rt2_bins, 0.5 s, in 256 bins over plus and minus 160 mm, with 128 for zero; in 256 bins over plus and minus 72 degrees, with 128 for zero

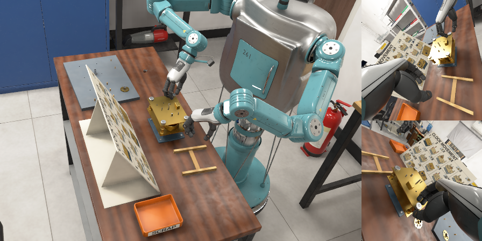R 431 -137 969, 5 1 -100, 100 9 5, 25, tips 14 27 125, 23 67 125, 6 67 126. L 559 124 1031, -1 0 -100, -42 91 0, 33, tips 16 -23 124, 21 -71 126, 4 -71 126. Base. Camera 1267 646 1892, -55 -48 -68, -73 67 12

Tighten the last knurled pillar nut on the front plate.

0 128 127 128 128 129 201 189 128 128 128 128 128 128 128 128 128 128 128 128 128 128 128 165 128 128 128 128 128 128 128 128 128 128 128 128
